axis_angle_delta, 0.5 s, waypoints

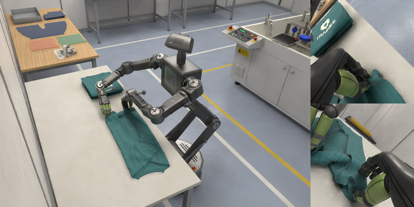R 530 -153 28, 6 47 -88, 9 88 47, 38, tips 15 21 124, 21 74 126, 4 74 125, -13 75 122, -28 77 109. L 363 -147 31, 0 0 -100, 7 100 0, 1, tips 15 -33 125, 22 -48 125, 3 -49 125, -13 -47 121, -28 -49 110. Base. Camera 988 1420 1274, -39 -72 -58, -89 46 2

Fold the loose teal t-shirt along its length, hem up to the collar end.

right position: 2.5 -0.7 -0.2; gripper: 4.2; thumb: 0.0 -0.5 0.1; index: 0.0 0.0 0.0; middle: 0.0 0.0 0.0; ring: 0.0 0.0 0.0; little: 0.0 0.1 0.0
left position: 0.0 0.0 0.0; gripper: 0.0; thumb: 0.2 -2.0 -0.7; index: -0.2 1.0 -0.4; middle: 0.1 0.5 -0.3; ring: 0.0 0.0 0.0; little: 0.0 0.0 0.0
base: 0.0 0.0 0.0
